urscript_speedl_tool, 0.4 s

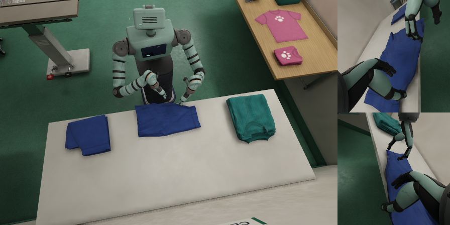R -57 1059 574, -3 99 12, 73 11 -68, 50, tips 13 8 104, 17 71 105, 4 71 105. L 106 1060 523, 0 99 11, 58 -9 81, 50, tips 12 -8 104, 17 -71 105, 3 -71 105. Base. Camera 1147, 0 93 37, 100 0 0

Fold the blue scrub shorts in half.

speedl(in_tool([0.080, 0.018, 0.005, -0.05, -0.05, -0.60]), a=5) # right
rq_move(97) # right
set_thumb([0.000, 0.000, 0.000]) # right
set_index([0.000, 0.000, 0.000]) # right
set_middle([0.000, 0.000, 0.000]) # right
speedl(in_tool([-0.001, 0.000, 0.000, 0.08, -0.03, 0.47]), a=5) # left
rq_move(96) # left
set_thumb([0.000, 0.000, 0.000]) # left
set_index([0.000, 0.000, 0.000]) # left
set_middle([0.000, 0.000, 0.000]) # left
set_base([0.000, 0.000, 0.000])
